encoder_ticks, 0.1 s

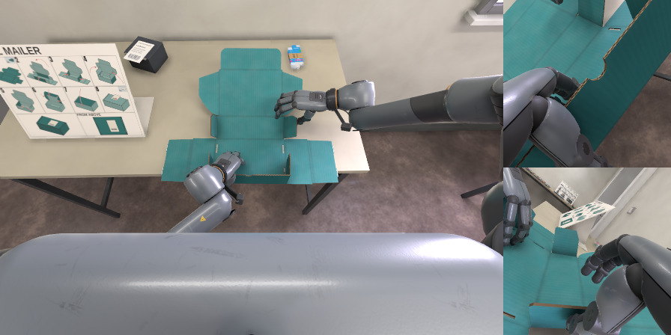R joints 70 54 -120 78 33 45 34, 562 -120 893, 9 47 -88, 15 87 47, 56, tips 17 10 123, 27 83 125, 6 83 125, -16 83 121. L joints -13 26 -48 116 -14 -55 35, 383 59 817, 3 0 -100, -93 36 -3, 96, tips 18 8 122, 29 -106 124, 6 -107 125, -18 -107 121. Torso joints 752. Base. Head 0 65. Camera 106 0 1485, 42 0 -91, 0 -100 0
2845,2663,679,2930,2428,2565,2436,56,17,10,123,27,83,125,6,83,125,-16,83,121,1898,2342,1498,3365,1885,1424,2446,96,18,8,122,29,-106,124,6,-107,125,-18,-107,121,752,0,0,2048,2047,2792

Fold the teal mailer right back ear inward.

2908,2604,632,2912,2377,2539,2507,54,17,12,123,26,83,125,6,83,125,-15,84,121,1919,2339,1498,3344,1929,1397,2434,96,17,8,122,29,-106,124,6,-107,126,-18,-107,121,752,0,0,2048,2047,2792
